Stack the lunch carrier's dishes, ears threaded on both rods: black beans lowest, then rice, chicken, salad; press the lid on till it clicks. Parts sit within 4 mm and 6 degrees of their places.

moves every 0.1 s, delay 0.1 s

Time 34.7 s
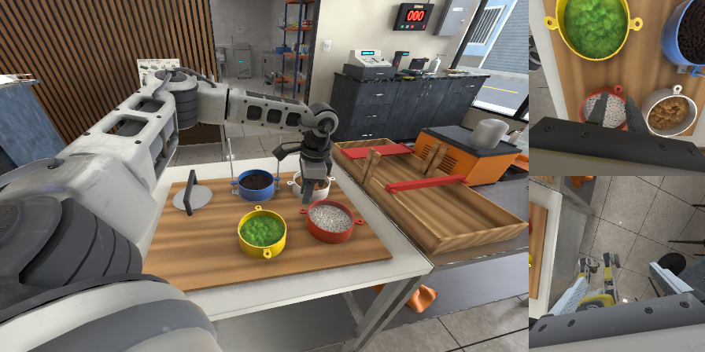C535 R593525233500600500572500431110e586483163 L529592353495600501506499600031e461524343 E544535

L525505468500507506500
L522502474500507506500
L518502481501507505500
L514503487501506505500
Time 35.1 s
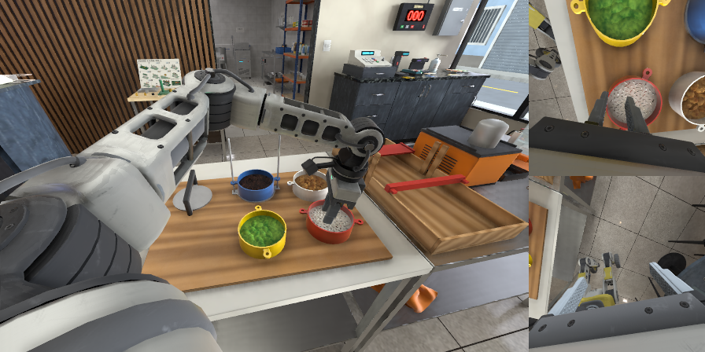C535 R593525233500600500572500431110e586483163 L540594340486599503517500599031e477524341 E544535

L508504493501506505500
L502505497501505505500
hold
L500501500500501501500
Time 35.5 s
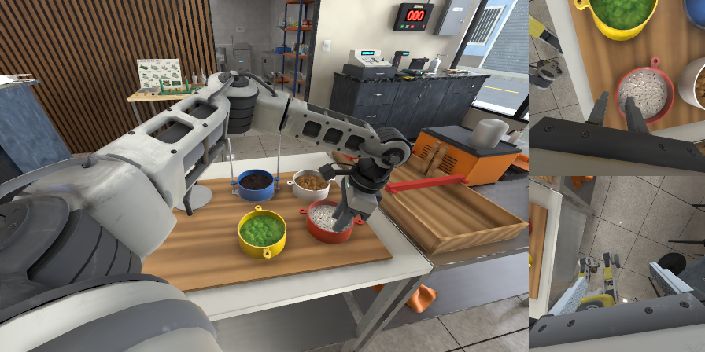C535 R593525233500600500572500431110e586483163 L544596336479598506525500597031e485525339 E544535

L500500501
hold
hold
hold
L499504500
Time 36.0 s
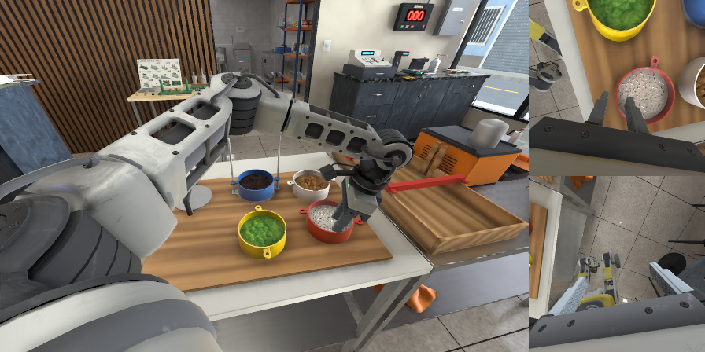C535 R593525233500600500572500431110e587483163 L544596336478597506526500596031e486525339 E544535

L498509500
L496515501
L496519501
L496518501e498505501
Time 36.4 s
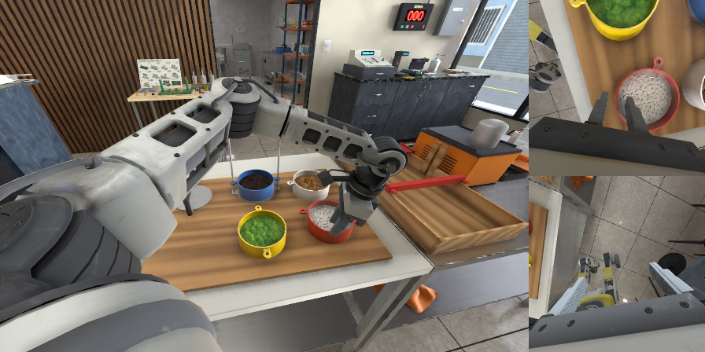C535 R593525233500600500572500431110e586483163 L543600336478597506526500597031e486527339 E544535

L497515501500500499500e498504501
L498510501e498504501
L498506500e501501500
L499502500e501501500
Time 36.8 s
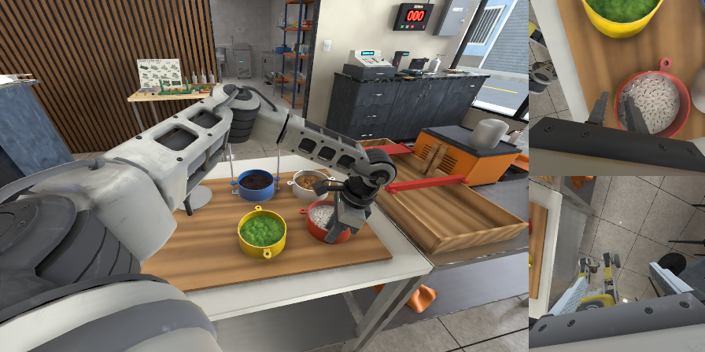C535 R593525233500600500572500430110e587483163 L541607337479598506526500597031e485529339 E544535

Le501501500
L500500500
L500500500500500500470
hold
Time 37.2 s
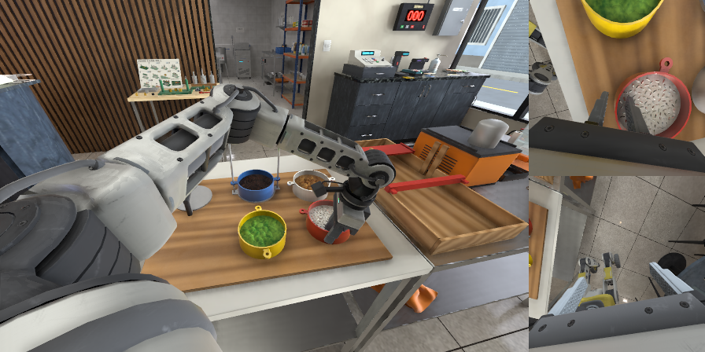C535 R593525233500600500572500431110e587483163 L541607337479598506526500597031e485529339 E544535

hold
hold
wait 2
L499494501500499500500
L496487502500497500500
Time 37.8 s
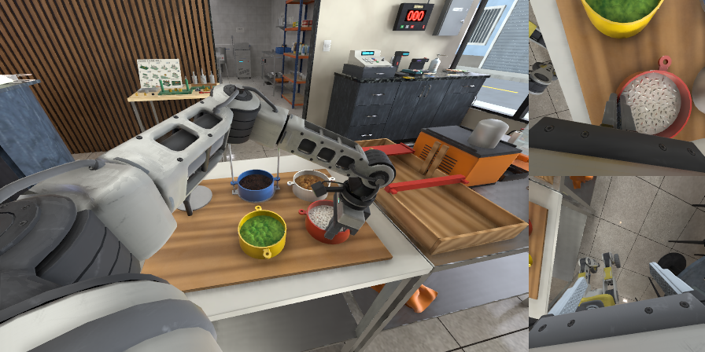C535 R593525233500600500572500431110e587483163 L541607337479597506526500597004e485529339 E544535

L490476507501495500500
L482468512501493500500
L474464516501493500500
L469465519501493500500
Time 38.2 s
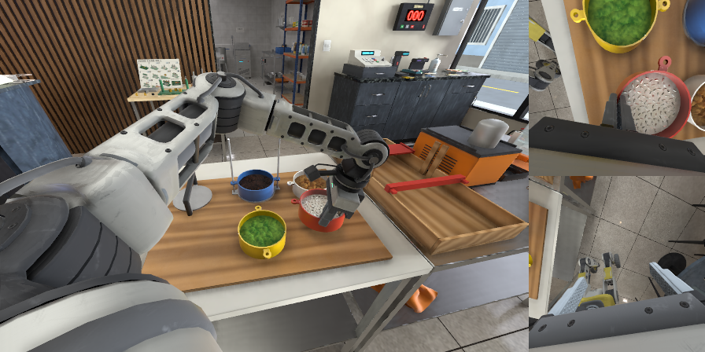C535 R593525233500600500572500431110e586483163 L536599339478597504519500598004e479525341 E544535

L466467520501493500500
L464469521501493500500
L463470521501493500500
L463471521501493500500
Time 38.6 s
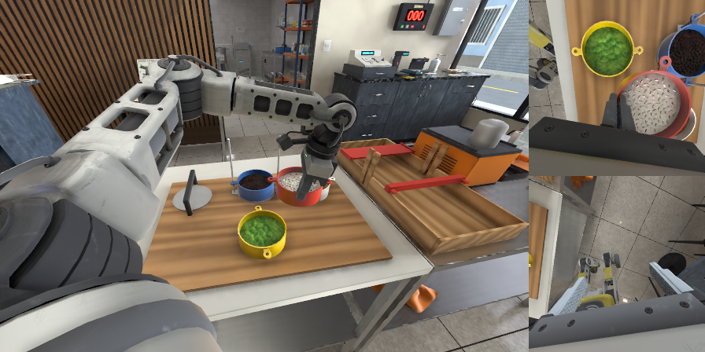C535 R593525233500600500572500431110e587483162 L520583349478598502507500600004e462520342 E544535

L462473521501493501500e466493495
L462474523501493501500e469494494
L466475527501493500500e474497494
L472477531501493500500e484499496
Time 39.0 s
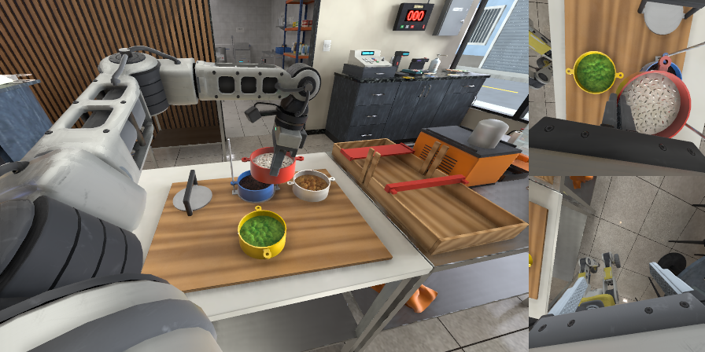C535 R593525233500600500572500431110e587483162 L503571359478598500496499600004e447517340 E544535

L480480531501493501500e495497498
L487483529501494501500e502495499
L492487525
L495491521501499500500
